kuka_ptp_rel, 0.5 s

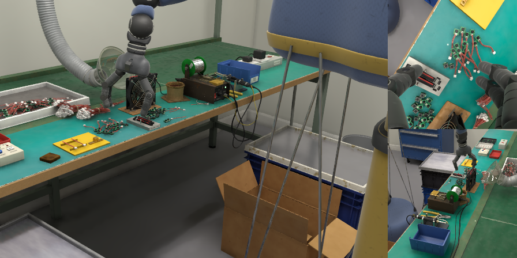R joints 71 22 -95 86 -63 -13 115, 774 42 71, 4 23 -97, 83 53 16, 101, tips 0 -67 177, 15 57 178, -15 57 178. Torso joints 852. Camera -361 928 574, 63 -68 -37, -72 -69 4

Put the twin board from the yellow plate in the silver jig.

PTP_REL {A1 -5.67, A2 5.36, A3 4.99, A4 4.83, A5 8.45, A6 -4.05, A7 11.15}
GRIP(62.4)
SET_thumb({thumb_x 0.0, thumb_y 14.8, thumb_z 0.0})
SET_index({index_x 0.0, index_y -18.3, index_z 0.0})
SET_middle({middle_x 0.0, middle_y -18.3, middle_z 0.0})
